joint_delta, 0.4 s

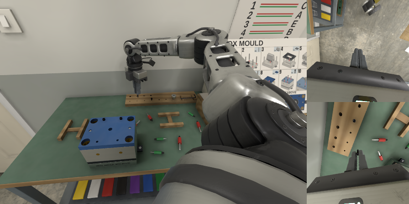R joints 112 64 -120 77 -79 82 112, 474 -460 112, 0 -1 -100, -98 22 0, 8. L joints 105 67 -81 124 108 -105 105, 336 260 221, 1 0 -100, -71 70 -1, 0. Torso joints 396. Base. Head -54 36. Camera 91 -71 444, 47 -65 -59, -81 -59 0

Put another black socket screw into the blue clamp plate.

R537486545665503548445492 L500500500500500500500505 B500500500
